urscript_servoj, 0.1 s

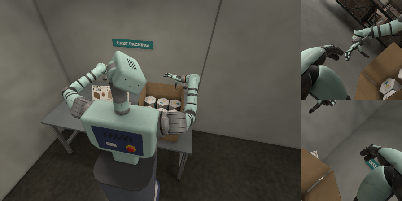R joints 44 23 8 79 114 -101 -19, 557 -167 531, 20 54 -82, 28 77 58, 81, tips 13 -31 89, 18 110 89, 3 111 91. L joints 45 62 -29 98 148 -66 -36, 465 157 571, 10 -56 -82, -15 81 -57, 81, tips 13 32 89, 18 -110 90, 4 -111 90. Torso joints 448. Base. Camera -423 -224 1157, 75 16 -64, 21 -98 0
servoj([0.7734, 0.4094, 0.1423, 1.3706, 1.9904, -1.7688, -0.3399]) # right
rq_move(0) # right
set_thumb([0.013, -0.031, 0.089]) # right
set_index([0.018, 0.110, 0.089]) # right
set_middle([0.003, 0.111, 0.091]) # right
servoj([0.7936, 1.0894, -0.5135, 1.7055, 2.5865, -1.1497, -0.6337]) # left
rq_move(0) # left
set_thumb([0.013, 0.032, 0.089]) # left
set_index([0.018, -0.110, 0.090]) # left
set_middle([0.004, -0.111, 0.090]) # left
set_torso([0.448])
set_base([0.000, 0.000, 0.0000])

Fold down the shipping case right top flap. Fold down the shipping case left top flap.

servoj([0.7717, 0.4080, 0.1398, 1.3798, 1.9868, -1.7667, -0.3343]) # right
set_thumb([0.012, -0.032, 0.088]) # right
servoj([0.7873, 1.0939, -0.5083, 1.7084, 2.5917, -1.1514, -0.6369]) # left
set_middle([0.003, -0.111, 0.090]) # left
set_base([0.007, -0.043, 0.0050])
